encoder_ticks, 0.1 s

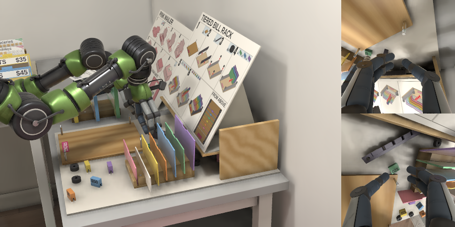R joints -17 34 79 21 -107 100, 641 -65 67, 12 -33 -94, 19 -92 34, 38, tips 0 -28 146, 12 26 147, -12 27 147. L joints -16 15 102 -24 -76 -103, 655 66 78, 40 -38 -83, 63 78 -6, 16, tips 0 17 145, 12 -16 147, -12 -16 147. Torso joints 556. Base. Camera 352 -1324 691, 25 88 -41, 95 -29 -5
1858,2431,2945,2283,826,3191,38,0,-28,146,12,26,147,-12,27,147,1868,2220,3211,1779,1186,878,16,0,17,145,12,-16,147,-12,-16,147,556,0,0,2048

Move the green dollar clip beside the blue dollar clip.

1907,2438,2934,2403,819,3192,40,0,-29,146,12,27,147,-12,28,147,1868,2221,3211,1779,1186,878,16,0,17,145,12,-16,146,-12,-16,147,556,0,0,2048
